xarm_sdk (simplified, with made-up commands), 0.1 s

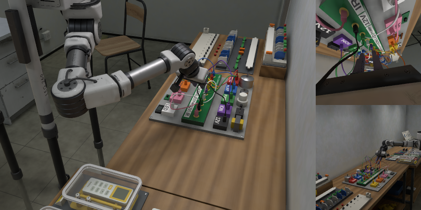R 655 71 125, 18 62 -77, -96 29 1, 22. Base. Camera 799 -908 677, -25 80 -55, 95 30 0
arm.set_servo_cartesian([655.3, 70.8, 125.2, 179.1, 40.0, -107.5])
arm.set_gripper_position(169)
base.move(0.0, 0.0, 0.0)

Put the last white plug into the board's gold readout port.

arm.set_servo_cartesian([656.0, 70.8, 179.0, 178.9, 40.1, -107.5])
base.move(0.0, 0.1, 0.0)
